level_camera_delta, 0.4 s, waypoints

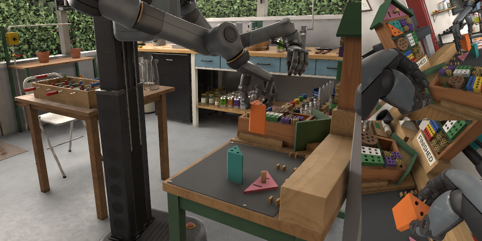R 212 254 963, 0 100 1, 99 0 11, 31, tips 17 22 123, 26 70 125, 6 70 125, -13 41 61. L 438 230 1365, -27 85 -46, -19 42 89, 10, tips 17 -34 123, 25 -60 124, 6 -60 125, -14 -60 121. Base. Camera 441, -1 29 96, 100 3 0

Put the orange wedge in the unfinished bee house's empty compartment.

R548495552500549500486t500505499i500497500m500497499r500500500 L500500500500500500499t500500500i500500501m500499500r500500500 B500500500
